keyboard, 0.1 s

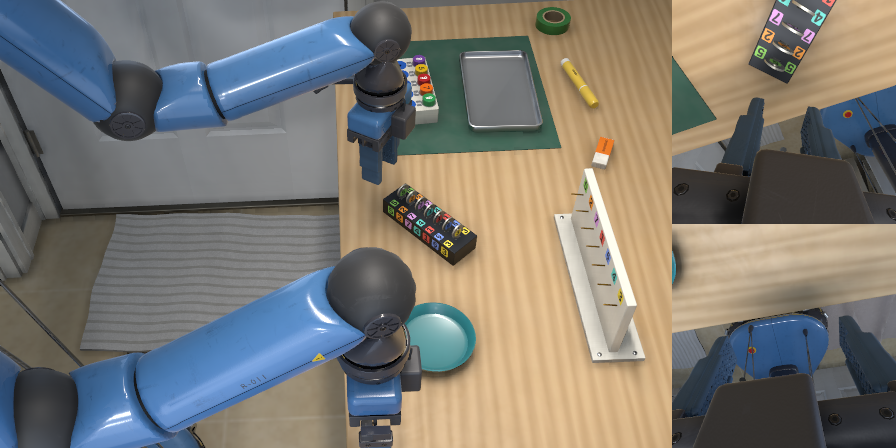R 7 771 398, 0 100 0, 2 0 -100, 94. L 28 808 812, 0 100 0, -51 0 -86, 36. Camera 905, -3 75 66, 100 4 0

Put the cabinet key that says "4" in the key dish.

L> d16 f2 s10 e4
